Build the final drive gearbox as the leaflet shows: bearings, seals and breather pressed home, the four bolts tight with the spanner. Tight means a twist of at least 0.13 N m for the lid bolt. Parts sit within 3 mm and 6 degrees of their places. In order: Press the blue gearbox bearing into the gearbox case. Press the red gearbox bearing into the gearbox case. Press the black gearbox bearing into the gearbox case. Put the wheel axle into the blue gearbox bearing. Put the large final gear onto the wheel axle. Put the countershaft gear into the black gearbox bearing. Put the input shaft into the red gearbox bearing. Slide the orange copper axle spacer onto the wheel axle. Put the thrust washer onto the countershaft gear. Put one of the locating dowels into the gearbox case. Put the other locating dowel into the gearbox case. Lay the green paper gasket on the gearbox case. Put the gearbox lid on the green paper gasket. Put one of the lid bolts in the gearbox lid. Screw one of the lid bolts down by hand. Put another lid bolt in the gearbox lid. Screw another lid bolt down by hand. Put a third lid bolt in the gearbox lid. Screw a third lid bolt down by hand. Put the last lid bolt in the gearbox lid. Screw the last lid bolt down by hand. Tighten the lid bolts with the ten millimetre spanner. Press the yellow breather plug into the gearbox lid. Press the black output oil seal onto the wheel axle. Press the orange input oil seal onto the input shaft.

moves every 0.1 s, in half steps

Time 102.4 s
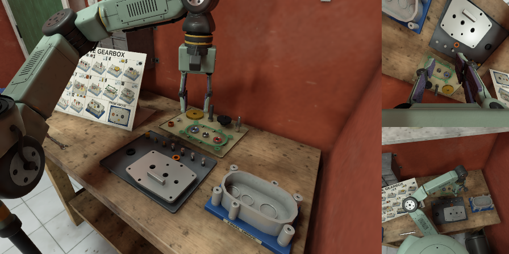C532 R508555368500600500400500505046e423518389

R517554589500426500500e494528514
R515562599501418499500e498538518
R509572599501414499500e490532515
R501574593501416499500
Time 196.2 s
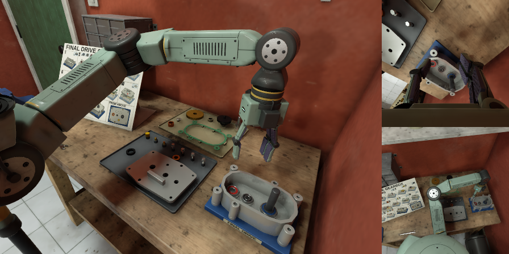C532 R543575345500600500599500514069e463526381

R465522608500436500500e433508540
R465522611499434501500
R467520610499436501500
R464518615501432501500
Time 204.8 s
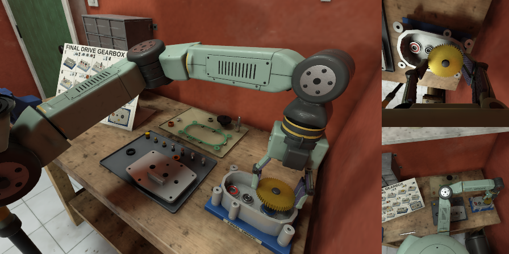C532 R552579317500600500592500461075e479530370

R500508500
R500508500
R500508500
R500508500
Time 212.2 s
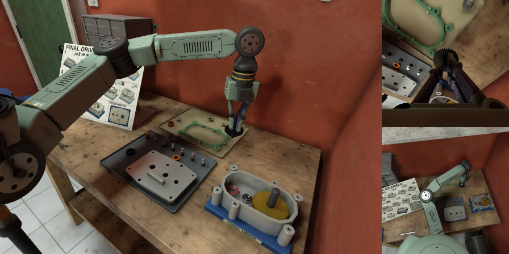C532 R541577376501600501600499499007e452531388

R498482377499530501500
R500480376499530501500
R501476377499526501500
R501476380499524499500
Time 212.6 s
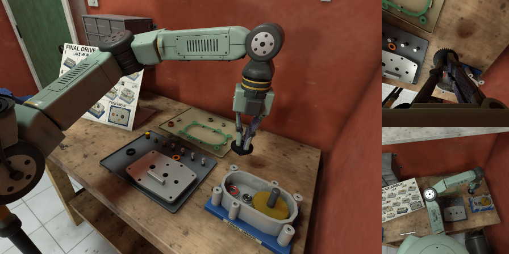C532 R541573349500600501597501477007e459527383

R501478383499524499500
R500488402499520501500
R500500422499514501500
R501514452499508499500
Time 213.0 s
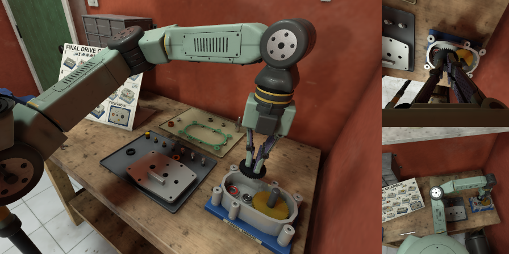C532 R541570327500600500593501463007e467524377

R502520479499504499500
R500514494
hold
hold
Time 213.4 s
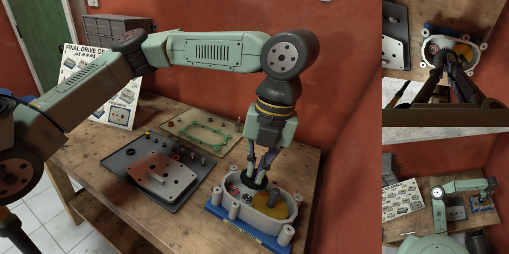C532 R541573324500600500592500461007e468525377

hold
hold
R500510500
R499522501
R499530501
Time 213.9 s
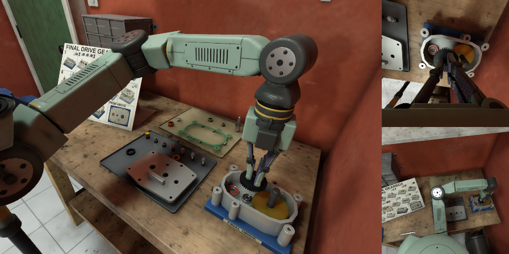C532 R541576325500600500592500461007e468526377

R500530500e506522506
R500526500e506518503
R500518500
hold
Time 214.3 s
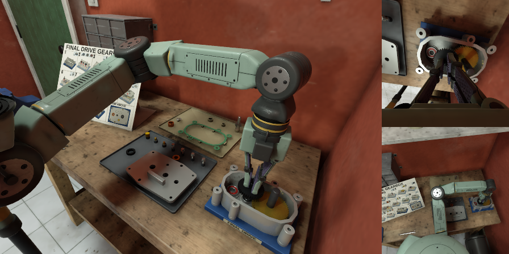C532 R541582325500600500592500461007e469530378

R500500500
hold
R500498500501500501500
hold
hold
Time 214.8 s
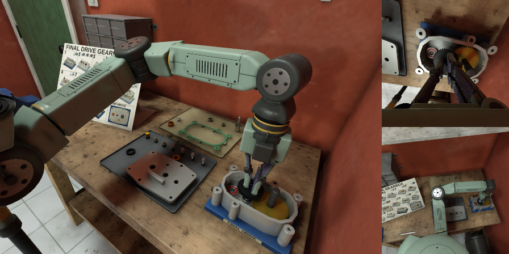C532 R541582325499600500592501461007e469530378

hold
R499500499
R499502499
R500504500
R499506501
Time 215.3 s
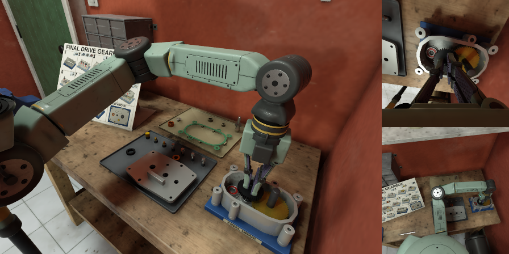C532 R541583324500600500592501461007e469530378

R499508501
R500508500
R500508500
R500508500
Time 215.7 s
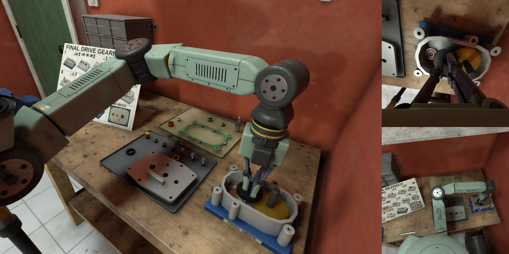C532 R541585325500600500592501461007e469531379

hold
hold
R500502500500500500514
R500502500500500500511
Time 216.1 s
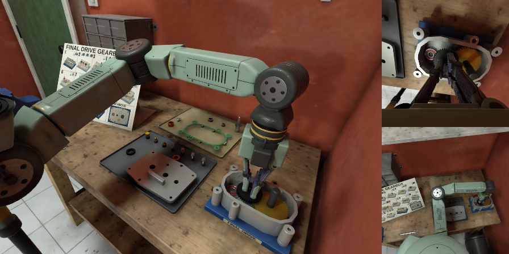C532 R541586325499600500592501461010e469531379

hold
hold
hold
hold
R500480500
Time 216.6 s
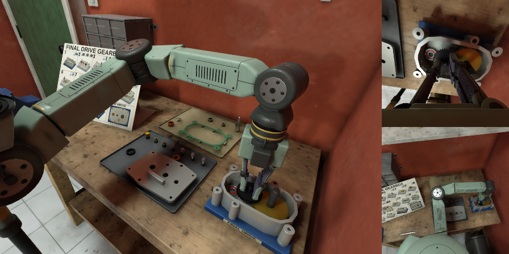C532 R541586325500600500592501461018e469531379

R500462503
R501460516500498500500
R506466535500494500504
R511484564500488500500
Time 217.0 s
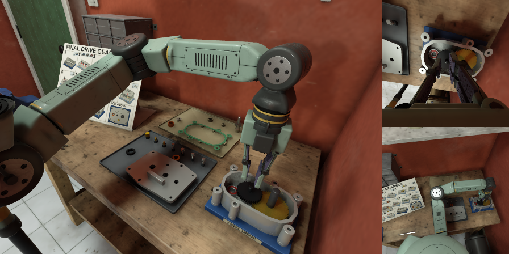C532 R541578328500600500593500463018e468528379

R514498592500480500500
R516506606500478500500
R518508611500478500500
R518508613501476499500
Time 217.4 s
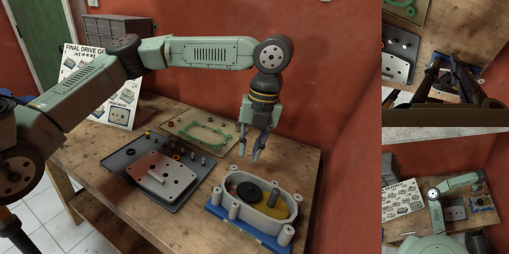C532 R545578351499600500598500478022e462529383

R516506612501476499500
R516502612501476499500
R516498612501476499500
R516494612501476499500
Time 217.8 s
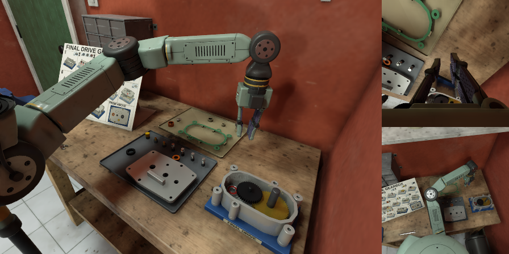C532 R548579375500600500600500497022e459531385

R518492611500476500500
R518492608500478500500
R518492602503478500500
R514498589503482500500
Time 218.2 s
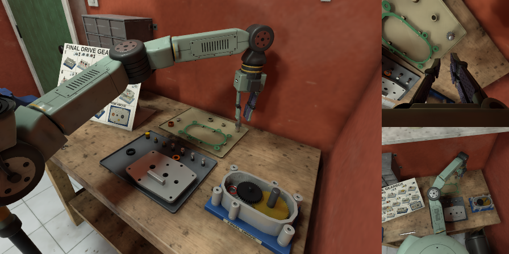C532 R551577399500600499599500514022e464533382

R513506568501486499500
R509516544503490500500
R507518519
R504512504
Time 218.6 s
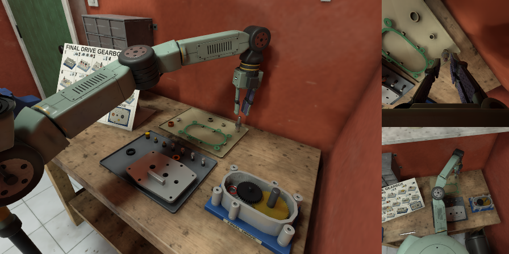C532 R553580410500600499598501522022e470535380

R503504500501500499500
hold
hold
hold
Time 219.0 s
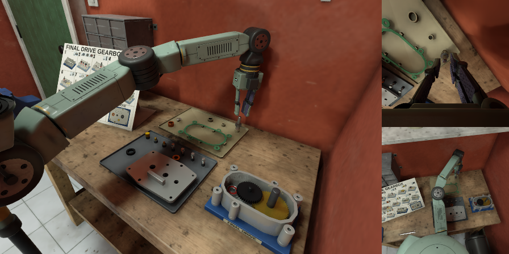C532 R553580410500600500598500522022e470536380

R497518497
R496536496
R497542497
R500532500
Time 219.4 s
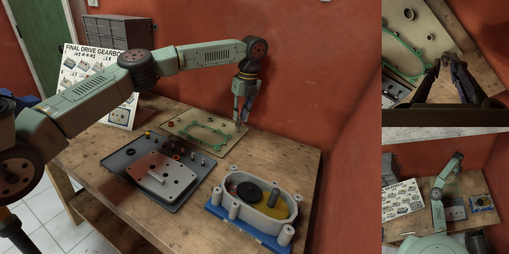C532 R553587409500600500598500522022e467538382

R500518500
hold
hold
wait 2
R500500503500500500478
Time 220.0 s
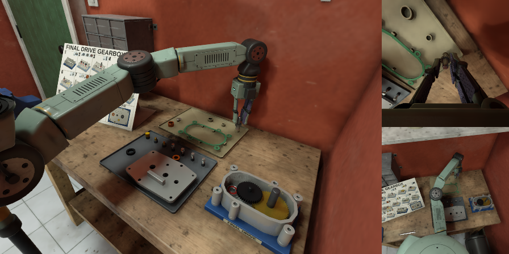C532 R553588409500600500598500522022e467539383

hold
R500500500
hold
hold
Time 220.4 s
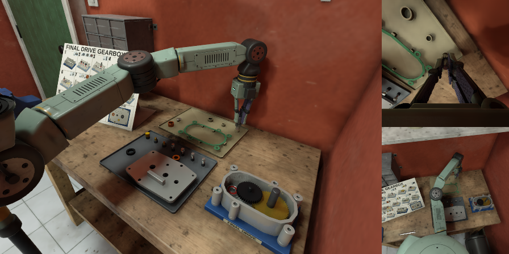C532 R553588410500600500598500522011e467539383

hold
hold
hold
hold
hold
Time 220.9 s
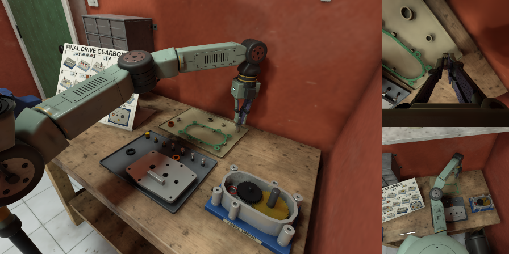C532 R553588410500600500598500522010e467539383

R500480500
R500460497
R496454487500502500500
R492462472500506500500
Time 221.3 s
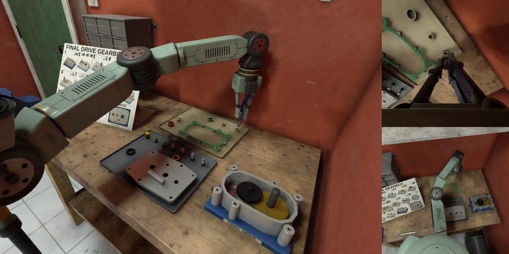C532 R552582408500600500598500521010e467536382

R484470443500514500500
R478478416500518500500
R474484400500522500500e460488519
R472490393499524501500
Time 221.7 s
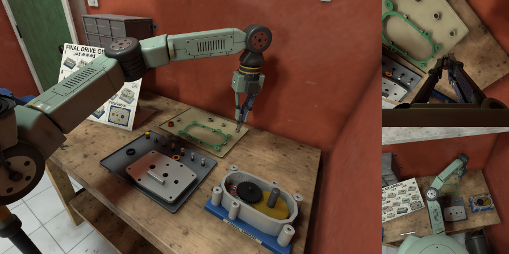C532 R548577392501600501600499508010e459531385

R472492393497524503500
R472488391497524500500
R472482391497522500500
R472480391499524501500
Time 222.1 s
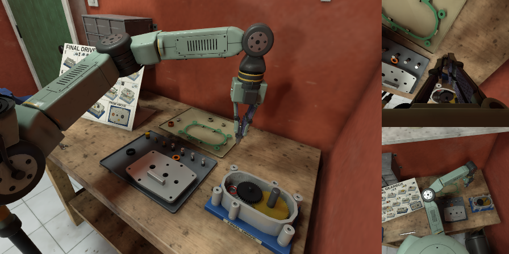C532 R542574368501600501600499490010e455528386

R472478391499526501500
R472478391499524501500
R472478396499524501500
R476480403499522501500
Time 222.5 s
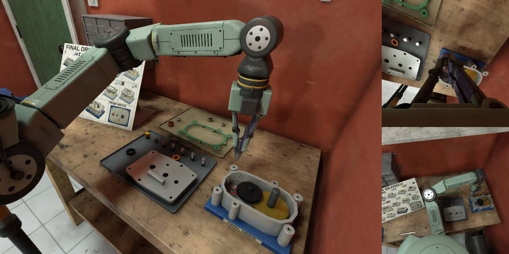C532 R536570345501600501596500472010e456524384

R480490419497518500500
R484502437497514500500
R489512463499510501500e513512499
R496518484
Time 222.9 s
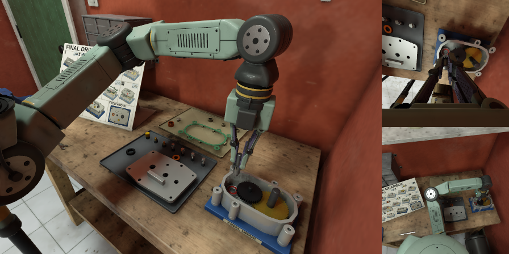C532 R533570331501600500592500461010e459524382

R500514494
hold
hold
hold
hold
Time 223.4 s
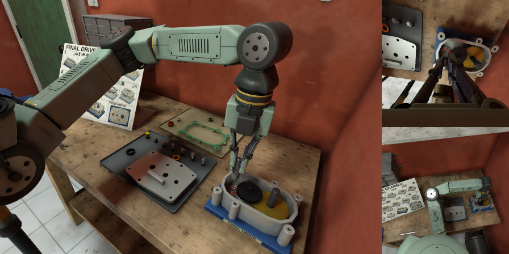C532 R533572330500600500592500461010e460525382

R500512500
R500524500
R499532501
R499532501
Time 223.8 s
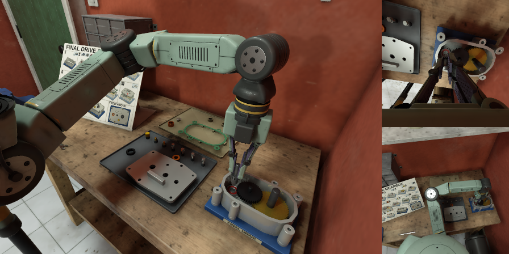C532 R533577330500600500592500461010e460526383

R500528500
R501518499
R500510500
hold
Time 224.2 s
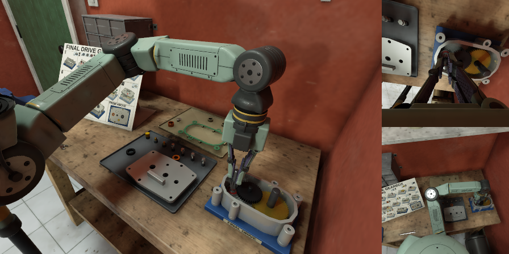C532 R533581330500600500592500461010e460528383

hold
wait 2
R500500497
R500504497
R500506500
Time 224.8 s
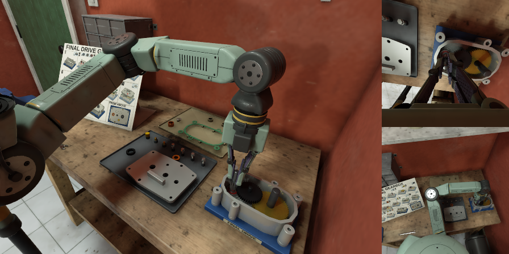C532 R533581330500600500592500461010e460529383

R500508500
R500508500
R500512500
R500500500
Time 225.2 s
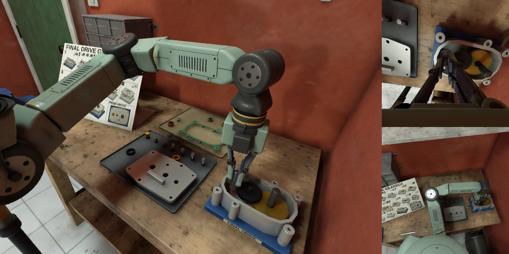C532 R533582330500600500592500461009e460529384

hold
hold
hold
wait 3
R500502500
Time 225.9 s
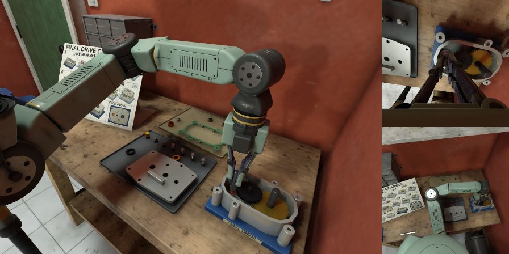C532 R533582330500600500592500461009e460529383

R500506500
R499508499
R499508499
R499506499
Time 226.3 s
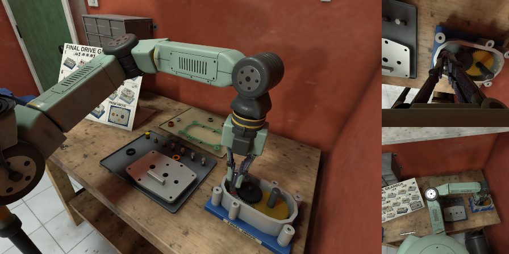C532 R533583330500600500592500461009e460529384

R500506500
hold
hold
R500500500497500500515
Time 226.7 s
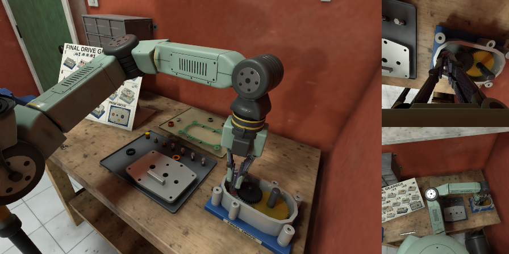C532 R533584330500600500592500461009e460530384

R500500500497500500511
R500500500500500500500
hold
hold
hold
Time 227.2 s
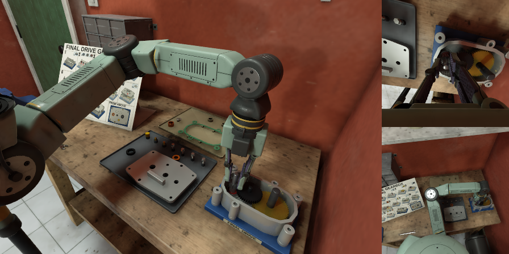C532 R533584330500600500592500461020e460530384

R500478500
R500456500
R496452507
R488460520500500500514
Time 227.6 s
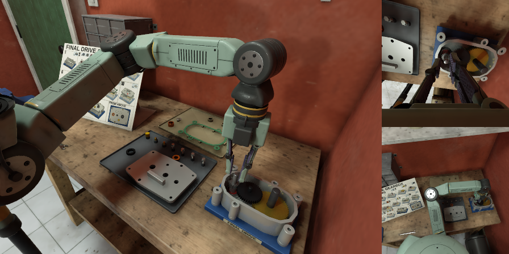C532 R532577331500600500592500461020e459527383

R476478548
R465496576
R456510595
R450518601e420528538
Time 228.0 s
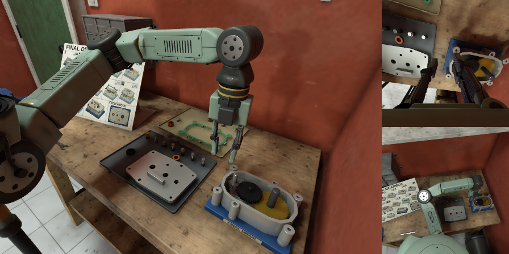C532 R525575345501600499592499461034e447527389

R446522605e417532535
R446522605e416528528
R444520601e419524520
R441520604501500501500e418526515
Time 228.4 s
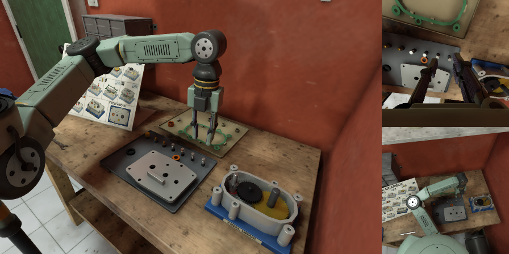C532 R513579368500600499592499461034e427534395

R444518601e426524510
R443516602501502501500
R443512602e429508499
R443510602e432486490
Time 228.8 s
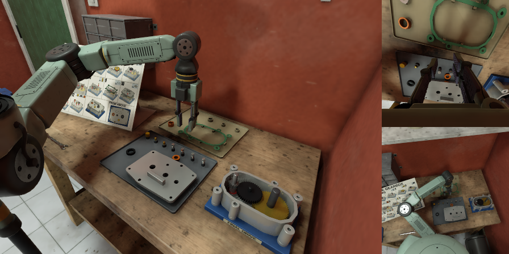C532 R500583391500600499592500460034e411539396

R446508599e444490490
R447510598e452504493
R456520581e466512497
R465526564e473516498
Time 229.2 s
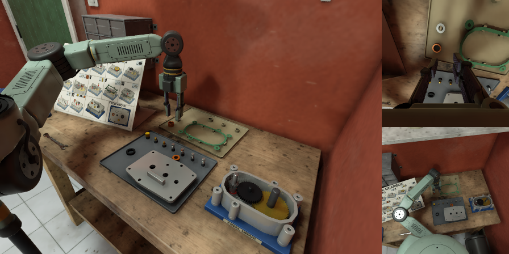C532 R488586411500600499592500460034e401539395

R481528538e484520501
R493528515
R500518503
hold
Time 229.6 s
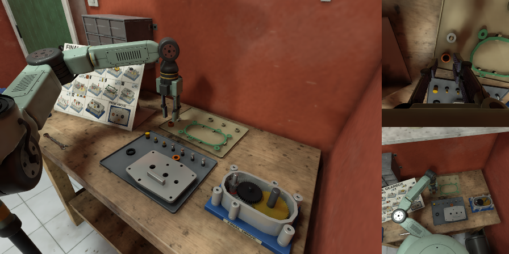C532 R485591416500600499592500460034e399542395

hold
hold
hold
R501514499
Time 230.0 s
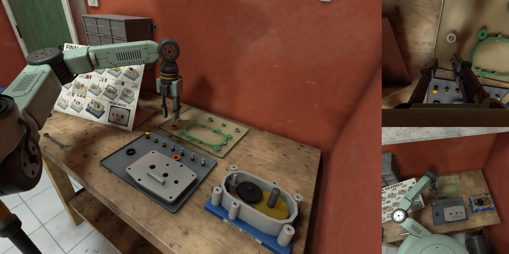C532 R485591416500600500592500460034e399542395

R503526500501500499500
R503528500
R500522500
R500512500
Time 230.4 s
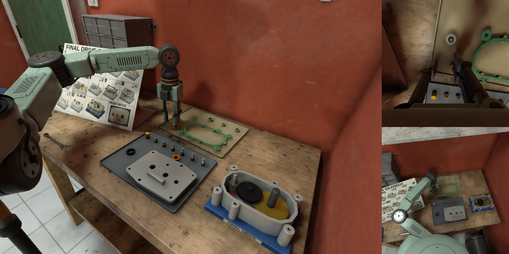C532 R486596416501600500592500460034e398544395

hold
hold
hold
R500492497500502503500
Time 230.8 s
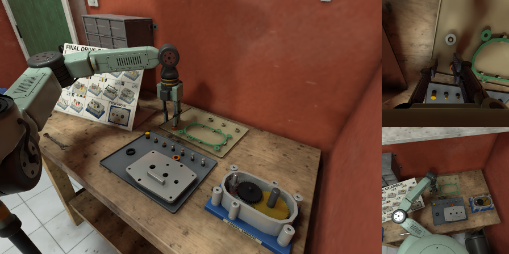C532 R486596416501600500592499460034e398545395

R502478493500506503500
R510476482500518503500
R518484472500528500500
R517492475500524500500
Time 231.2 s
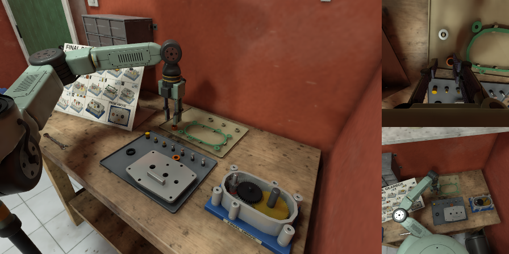C532 R488592413500600500586500449034e400542396

R513496482500518500500
hold
hold
R500500500
hold
